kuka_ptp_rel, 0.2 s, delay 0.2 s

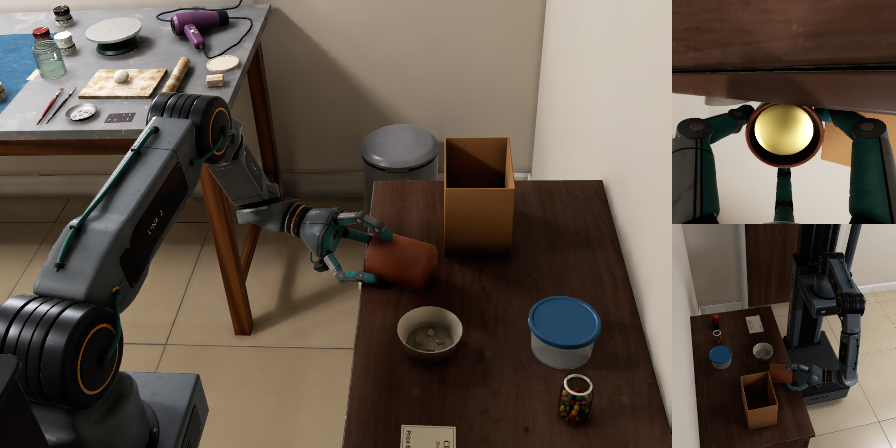R joints 11 76 78 -109 106 61, 519 -334 42, -37 -92 -15, 77 -40 49, 73, tips 0 -45 146, 40 23 146, -37 21 146. Torso joints 520. Camera -515 -436 921, 78 13 -61, 11 -99 -8

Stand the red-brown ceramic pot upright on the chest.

PTP_REL {A1 1.23, A2 -3.78, A3 2.48, A4 4.19, A5 -6.02, A6 0.65}
GRIP(57.9)
